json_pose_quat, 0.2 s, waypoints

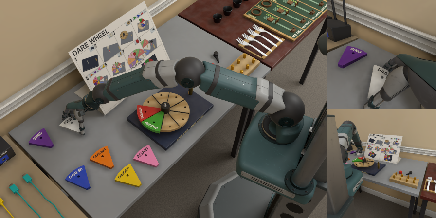R 794 254 13, 5 39 -92, 98 -21 -4, 71, tips 15 -12 123, 15 105 124, 7 43 74. Base. Camera 52 850 1224, 30 -54 -78, -88 -47 -1
{"arm": {"position": [0.794, 0.254, 0.013], "rotation": [0.141, -0.764, -0.613, -0.147], "gripper": 0.071, "thumb": [0.015, -0.012, 0.123], "index": [0.015, 0.105, 0.124], "middle": [0.007, 0.043, 0.074]}, "base": [0.000, 0.000, 0.000]}

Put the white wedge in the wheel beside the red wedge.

{"arm": {"rotation": [0.140, -0.764, -0.612, -0.146], "gripper": 0.047, "thumb": [0.015, -0.003, 0.125], "index": [0.015, 0.095, 0.126], "middle": [0.007, 0.044, 0.073]}}
